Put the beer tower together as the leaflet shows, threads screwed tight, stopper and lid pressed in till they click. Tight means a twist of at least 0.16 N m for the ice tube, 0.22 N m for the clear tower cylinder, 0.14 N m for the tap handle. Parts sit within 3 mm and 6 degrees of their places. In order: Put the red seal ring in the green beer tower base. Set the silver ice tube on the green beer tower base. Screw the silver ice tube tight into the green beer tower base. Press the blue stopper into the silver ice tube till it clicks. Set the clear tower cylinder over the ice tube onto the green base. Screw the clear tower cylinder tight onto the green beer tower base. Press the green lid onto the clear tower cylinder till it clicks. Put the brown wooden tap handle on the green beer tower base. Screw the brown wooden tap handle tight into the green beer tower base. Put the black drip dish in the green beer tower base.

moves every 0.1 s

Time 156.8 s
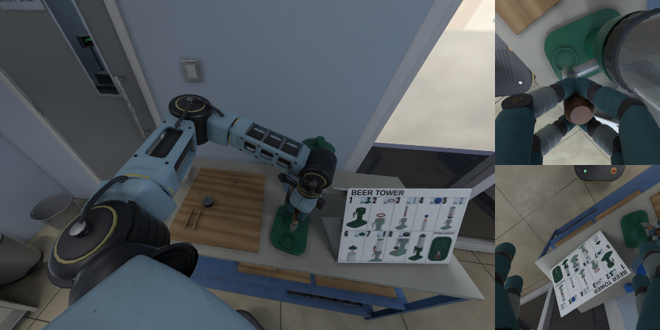C541 R588524255500600500425500567111t519434631i519566631m481566631r481434631e584498184 L542617322506599515576486563000t519503630i519493630m481495630r481505630e468547339 E541542

L499500500502536506500
hold
L499499500t500480488i500531479m500529480r500470479
Lt500485492i500525485m500523486r500476486
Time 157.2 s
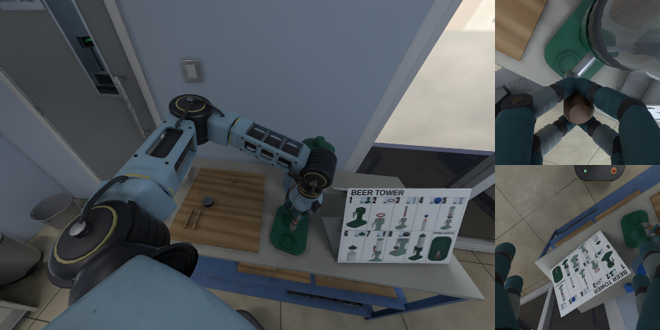C541 R588524255500600500425500567111t519434631i519566631m481566631r481434631e584498184 L542617322505599514593490536000t519503630i519493631m481495630r481505630e468547339 E541542

hold
Li500525485r500477485
Lt500491495i500518490m500516491r500484490
L499500500500496499500t500503499i500503497m500501498r500499497
L499500500499477496500t500512501i500492500m500490501r500510501e500499500
L499500500498455493500t500512501i500491500m500489501r500510501
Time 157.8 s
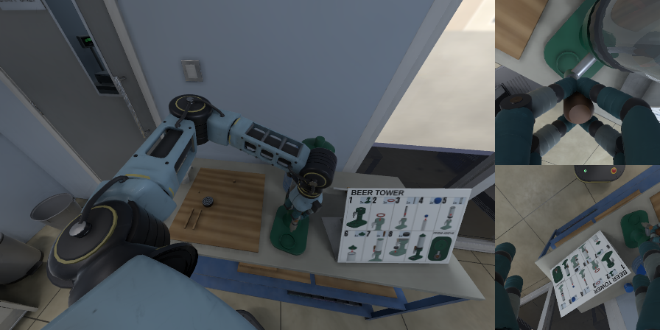C541 R588524255500600500425500567111t519434631i519566631m481566631r481434631e584498184 L542617322506599514592489538000t519506630i519493630m481494630r481506630e468547339 E541542

L499499499497438491500i500490501m500489501r500509501
L499499499496432490500m500492501r500505501
L499499499496431490500i500498500m500497500e501502500
L499500499496430490500t500495500i500504500m500504500r500496500
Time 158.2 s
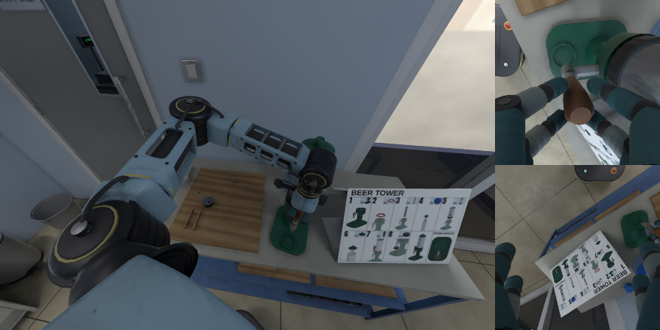C541 R588525255500600500425500567111t519434631i519566631m481566631r481434631e584498184 L542617322506599515545484588016t519516631i519483631m481483631r481516631e468548339 E541542

L499500499496430490500m500504500r500495500
L500500499496430490500m500504500r500495500
L500500499496430490500t500495500i500504500m500504500r500495500e502503500
L499499499496434490500t500495500i500504500m500504500r500495500
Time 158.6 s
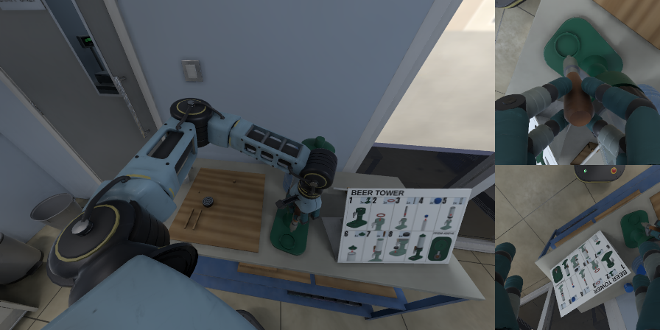C541 R588525255500600500425500567111t519434631i519566631m481566631r481434631e584498184 L542617322505599515455489588007t519511631i519488631m481487631r481511631e468549339 E541542

L499499499497453493500t500495500i500504500m500504500r500495500
L499499499499474496500t500501500i500504500m500504500r500495500
Li500499500m500504500
L499500499500501500500m500504500
